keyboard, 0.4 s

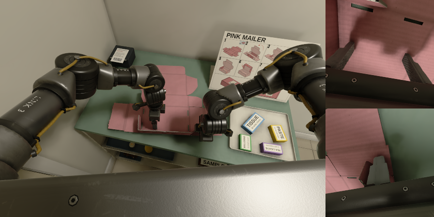R 183 707 281, 2 97 26, -5 26 -96, 0. L -35 714 356, 0 100 0, 5 0 100, 100. Base. Camera 729, 0 87 50, 100 0 0

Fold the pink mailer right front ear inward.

R> a43 r8 w23 k12 j1
